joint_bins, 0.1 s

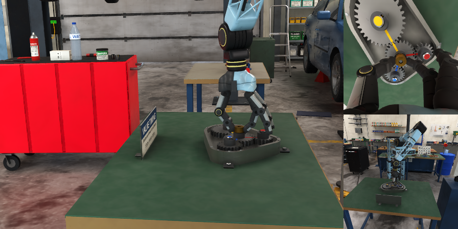R joints -5 63 -44 121 80 40 124, 493 -276 83, -4 3 -100, -74 67 5, 23, tips 0 -24 175, 30 95 176, 0 22 178, -30 94 176. Torso joints 740. Camera 1228 838 446, -40 -88 -24, -91 42 -3

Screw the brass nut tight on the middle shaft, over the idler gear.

128 129 126 129 133 131 158 13 128 128 128 128 128 128 128 128 128 128 128 128 128
